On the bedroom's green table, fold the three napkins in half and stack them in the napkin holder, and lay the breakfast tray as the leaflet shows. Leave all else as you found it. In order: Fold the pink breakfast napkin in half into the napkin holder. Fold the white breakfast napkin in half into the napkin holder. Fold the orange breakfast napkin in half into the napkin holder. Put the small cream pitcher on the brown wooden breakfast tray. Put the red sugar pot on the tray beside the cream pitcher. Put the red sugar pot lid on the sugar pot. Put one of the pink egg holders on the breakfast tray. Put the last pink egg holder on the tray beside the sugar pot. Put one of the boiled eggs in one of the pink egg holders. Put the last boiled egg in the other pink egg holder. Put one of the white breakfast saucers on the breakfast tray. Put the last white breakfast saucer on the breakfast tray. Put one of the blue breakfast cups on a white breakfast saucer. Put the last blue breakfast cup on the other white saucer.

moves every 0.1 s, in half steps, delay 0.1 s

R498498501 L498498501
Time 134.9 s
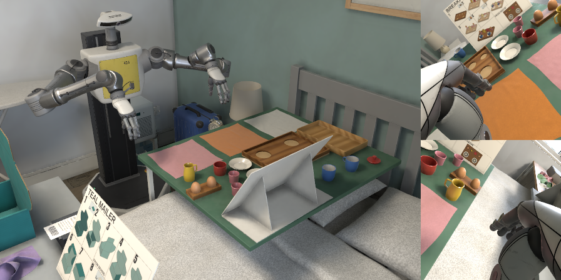C528 R412701653500600500555500416104t509490633i525612635m507613635r489613631e313672670 L507695732500600500446500584104t509510633i525388635m506387635r489387631e517688828

R499500502t501503501i500497501m500496500r500496500 L498500499t501496501i500504501m500504500r500504500
R504502501t501507501i500493501m500493500r500493500 L495502495t501493501i500507501m500507500r500507500
R510504503t502510500i500490500m500490500r500490500 L493506488t502491500i500509500m500510500r500510500
R514508502t502510500i500490499m500490500r500490500 L491510481t502490500i500510500m500510500r500510500
R520514503t502509500i500492499m500489500r500490500 L485516471t502490500i500510500m500511500r500510500
R528518503498502499500t501509500i500491500m500489500r500490500 L481520462498502499500t502490500i500510500m500511500r500510500
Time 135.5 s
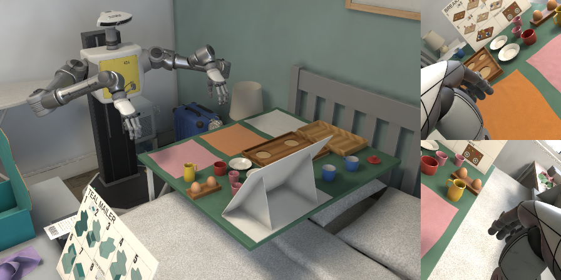C528 R415702653500600500554500416082t511502634i525599635m506600635r489601631e316673669 L506698729500600500446500584082t511498634i525400636m506400635r489399631e516690824

R532518504t502510500i500490500m500489500r500489500 L481524456t502490500i500510500m500511500r500511500
R532518504t502510500i500489500m500490500r500489500 L481526456t502490500i500510500m500511500r500511500
R532520504t502510500i500490500m500490500r500489500 L478524457t502490500i500510500m500511500r500511500
R532520504t502509500i500495500m500495500r500495500 L478524457t501491500i500504500m500505500r500505500
R532520504499502498500t500503500i500495500m500495500r500495500 L481524456499502498500t500498500i500505500m500504500r500505500
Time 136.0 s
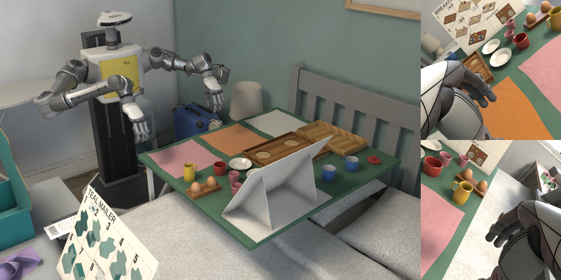C528 R424708654500600500554500416051t513517634i525584635m506583635r489583631e325675669 L501704717500600500446500584049t513482634i525417636m506417635r489416631e514695812

R534520505t500502500i500496500 L481524456t500498500m500502500
R532520504t500503500i500497500m500498500 L480524458t500497499i500505499
R532518504t501517497i499491499m500495499 L480526458t501485497i499509498m500505499
R532520504t500501500i500499500m500499500 L480526458498502499500t500499500i500500499m500501500
R532522504498502499500i500502500 L480524458i500497500m500499500
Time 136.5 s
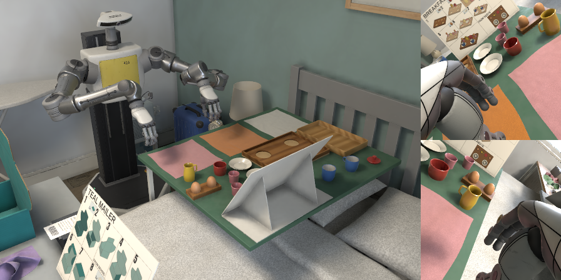C528 R433714654500600499553499415032t515529633i524576635m506578635r489580631e333678670 L496712704501600500447500585032t515472633i524425634m506422635r489420631e510699802

R532522504 L480526458i501495501
R530520504m500501500 L480528458498500499500
R530524504 L480528458
R530524504499502498500e533524509 L482528460
R530526504 L481532462498502499500
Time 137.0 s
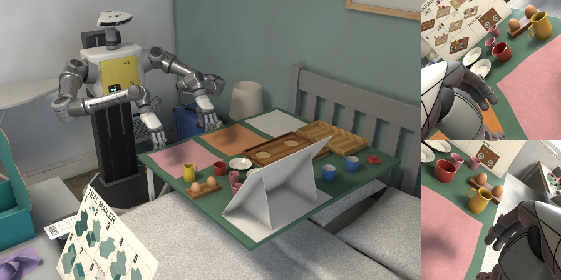C528 R442721655500600499552499415042t514522634i524580635m506579635r489580631e342682671 L491719693501600499448501585042t514478634i525420635m506420635r489420631e505703792

R528530505 L483534462
R522536504 L485538469
R516542502 L487544478
R508542502 L493544488
R503536503 L497538497
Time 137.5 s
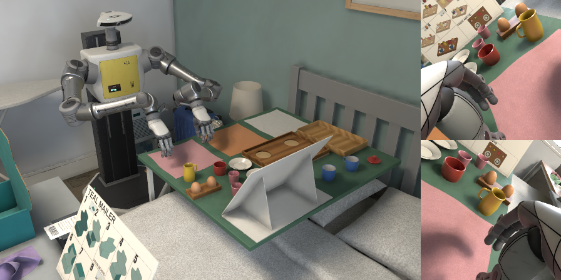C528 R448731655501600499551498414042t514522634i524580635m506580635r489580631e347687673 L488730684501600499449501586042t514478634i525420635m506420635r489420631e500709787

R499524502 L499528502
R498516501 L499516502
R498508501 L498506501
hold
hold
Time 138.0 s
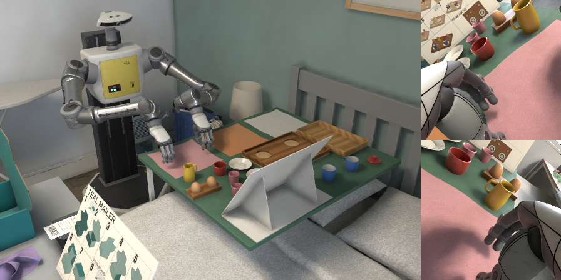C528 R448736655501600498551498414042t514522634i524580635m506580635r489580631e346689674 L488736684501600499449501586042t514478634i525420635m506420635r489420631e499711789

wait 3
R497496503 L499496502
hold
L497496503
hold
hold
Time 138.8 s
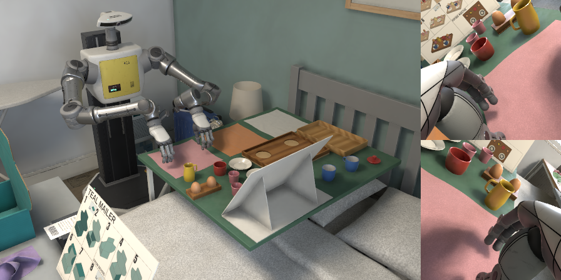C528 R448736656501600498551498414042t514522634i524580635m506580635r489580631e346689674 L488736684501600499449502586042t514478634i525420635m506420635r489420631e499711789

R499500502 L500502500
R499504502 L500504500
R498508499 L498508501
R498512499 L498510501e499500502
R498512501500502500500 L498512499
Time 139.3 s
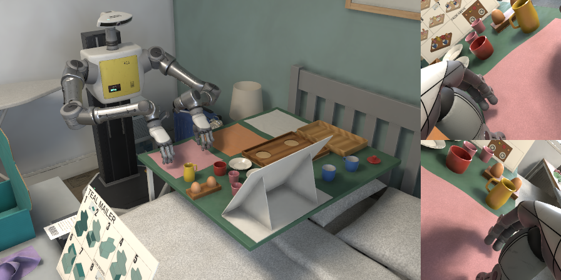C528 R448738655501600498552498414042t514522634i524580635m506580635r489580631e346690674 L488738684501600499449502586042t514478634i525420635m506420635r489420631e499712789

R499512502 L500512500
R500510500 L499512502
R500506500 L498506501
L498502501
hold
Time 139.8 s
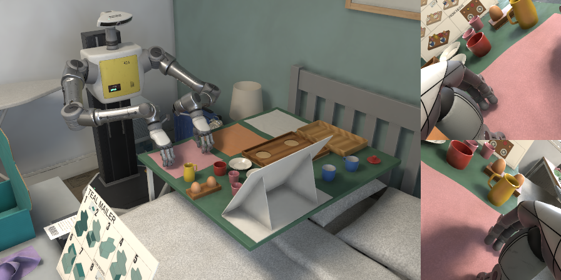C528 R449740655501600498551498414042t514522634i524580635m506580635r489580631e347691674 L488740684501600499449501586042t514478634i525420635m506420635r489420631e499713789

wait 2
R498500501
R498502501 L498500501
R498504501 L498502501
R499504502
R499506502 L499500502
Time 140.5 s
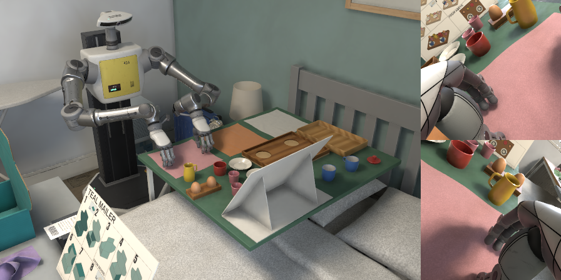C528 R448741655501600498551498414042t514522634i524580635m506580635r489580631e347692674 L488741684501600499449502586042t514478634i525420635m506420635r489420631e499713790

R499506502 L499500502
hold
L500502500
hold
R498504501 L498502499
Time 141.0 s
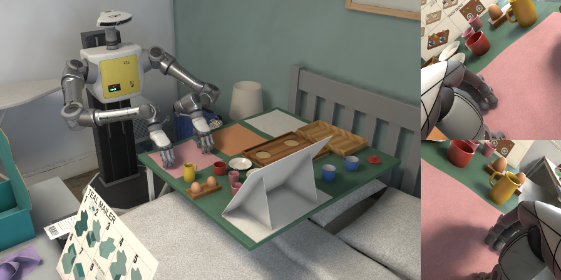C528 R449742655501600499551498414042t514522634i524580635m506580635r489580631e347692675 L488742684501600499449502586042t514478634i525420635m506420635r489420631e499713790

L498502499
hold
Rr500498500 L499504502t500499500r500502500
R499504502t500507500i500497500m500498500r500495500 Lt501490498i499505499m500503499r500505500
Rt501516497i500492499m500495499r500495500 Lt502480496i499511498m500505499
R499506502t502526493i499487497m500493498 Lt502472493i499514497m500507498
Rt502525493i499488497m500493498r500497500 Lt503471490i499516496m500509498r500503500
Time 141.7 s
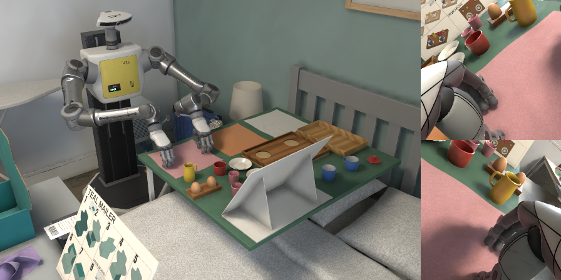C528 R448742655501600499551499414030t515529633i524574635m506576635r489575631e347692675 L488742684501600499449501586024t516466632i524427634m506423634r489424631e499713790

Rt498491502i501505501m500501501r500502500 Lt500485495i499510498r500504500
R497502503i501509503m500503502 L497502503t498501502i500502501m500505500r500506500
Rm500504503 Lt495527508i501487503m500494503r500496500
R499498502t498488503i501506502 L499498502i501485503m500491503
Rt498490502m500503501 Li501484503m500491503r500495500
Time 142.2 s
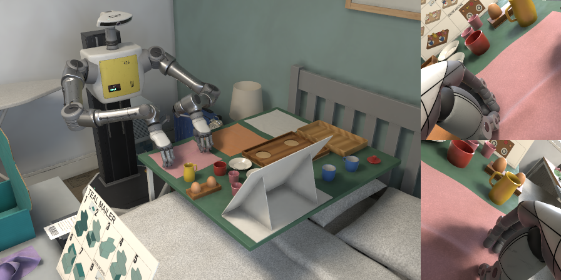C528 R449742655501600498551498414028t515531633i525575635m506575635r489577631e347692675 L488742684501600498449502586015t517462632i524432634m506428634r489426631e499713790

Rt499492501i500502500 L500502500t498511502i501490502m500493502
R498502501t499493501i500499500 Lt498510502i501493501
Rm500499500 Lt498510502
Ri500499500 Lt498510501
Rm500499499 Lt498511501
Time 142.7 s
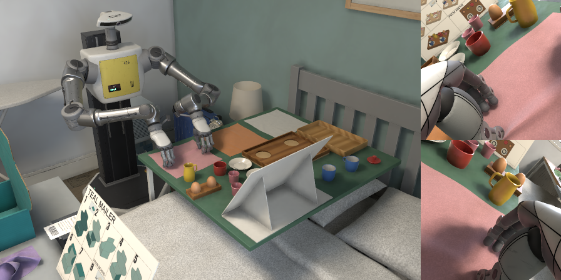C528 R449741655501600498551498414035t514526634i525577636m506577636r489577631e347692674 L488742684501600498449502586034t515471634i525419636m506422636r489423631e499713790

Ri500499499m500499499r500499500 Lt498509501i499500500m500498501
R498504501 L498504501502500501500t499504501i499502500m501500500r500501500
R498506501503498503500 L498504501505500503500t500496499i499505499m500502499r500504500
Lt501490498i500509498m500504499
R498508501t499494500 L499504502504500501500t501486497i500511498m500505499
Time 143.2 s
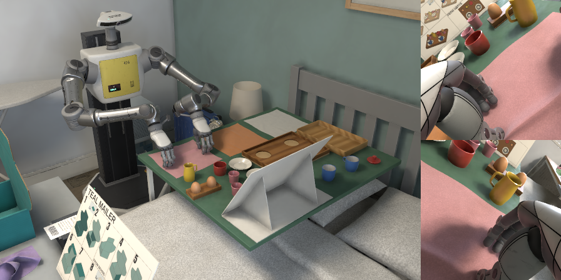C528 R449742655500600500551500414034t514526634i525576635m506576635r489576631e347691675 L488742683500600500448500586030t516468633i525420635m507425635r489427631e498713789

Lt500491498i500509498r500501500
R497506503500500500500 L497504503t498510502i500501501m500498501r500499500
Rt500499500r500499500 Lt497514503m500497501r500496500
R499498502t500508499i499497500m500499500r500495500 L499498502500500500500m500497501
Rt501514497i499493499m500497499 L500500500i500496501m500497501r500498500
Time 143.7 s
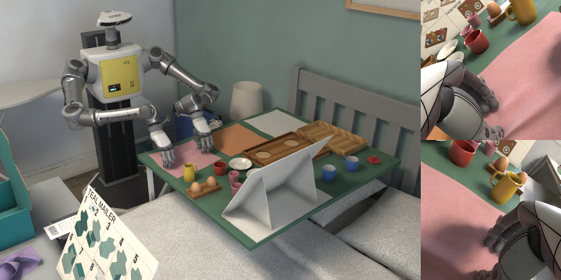C528 R449742655500600500551500414033t515526634i525575635m506576635r489574631e347691675 L488742684500600501449499586030t515472634i525427635m507425635r489424631e498713789

Rt501516496i499492498m500496499 Li500496501
R498498501t500512497i500493498m500495499r500498500 Lt500502500i500495501
Rt500506499r500498500
Rt498489503i501506502m500502501r500499500 Lt500499500i501499500m500501500r500501500
Rt498490504i501504503m500500502r500496500 L499498502t501495500i501504500m500505500r500505500
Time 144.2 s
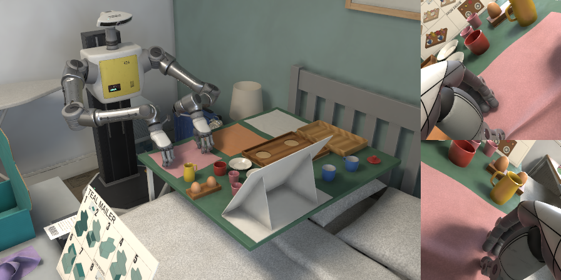C528 R449742655500600500551500414013t517540631i525568634m506571634r489570631e347691675 L488742683500600501449500586032t515474634i525426635m507424635r489424631e498713789

R498494499t498488503i500506502m500502501r500504500 L499496502t500501500i500497500m500499500r500499500
R498490501t498491501i500506500m500505500r500508500 L498492501t499506500i500492500m500494500r500495500
R497488503t498490500i500510500m500509500r500511500 L498488501t498510500i500489500m500490500r500490500
R497486503t498489500i500510500m500511500r500511500 L497486503t498511500i500490500m500490500r500490500
R498486501t498489500i500511500m500511500r500511500 L497486503t498511500i500490500m500490500r500489500
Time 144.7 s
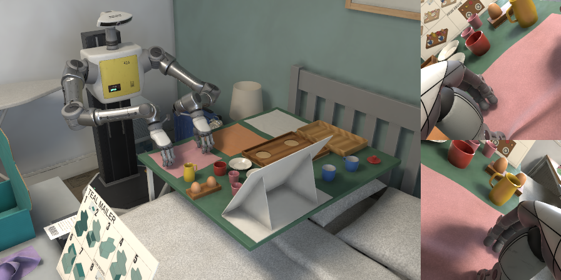C528 R449740655500600500551500414042t514522634i525580635m506580635r489580631e347690674 L488740684500600501449499586048t513481634i525417636m507417636r489417632e499712788

R498488501t498489500i500510500m500510500r500511500 L498488501t498511500i500490500m500490500r500489500
R498490501t498490500i500510500m500510500r500511500 L498492501m500493500
Lm500496500
hold
R498498501
